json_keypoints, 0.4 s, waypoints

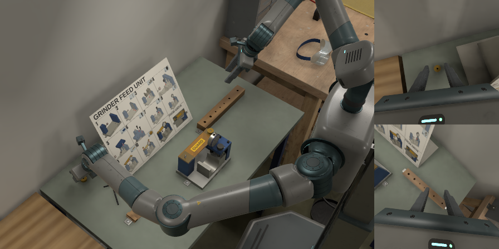R 543 -205 188, 39 3 -92, 39 -91 14, 49. L 834 423 46, 45 -14 -88, -29 -96 1, 51. Camera 72 1131 1487, 28 -59 -76, -88 -48 4
{"right": {"points": [495.6, -208.9, 298.5, 529.1, -174.1, 183.4, 556.4, -236.9, 193.1]}, "left": {"points": [780.1, 440.2, 152.2, 823.5, 389.5, 46.4, 844.0, 457.3, 46.0]}}

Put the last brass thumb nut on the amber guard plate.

{"right": {"points": [495.5, -208.9, 298.6, 529.0, -174.0, 183.5, 556.3, -236.8, 193.2]}, "left": {"points": [778.9, 440.3, 141.9, 822.8, 391.6, 36.0, 842.2, 455.5, 35.7]}}
